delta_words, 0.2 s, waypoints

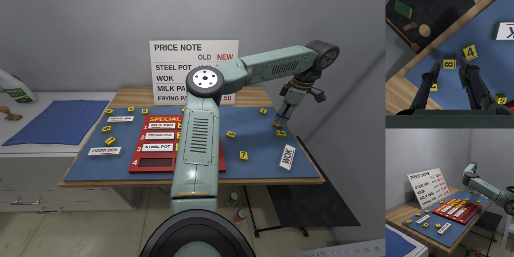R 370 399 449, 1 100 0, -60 0 -80, 42. Base. Head 4 46. Camera 460, 0 72 70, 100 0 0

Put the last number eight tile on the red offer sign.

R down 21 B500500500 E502500
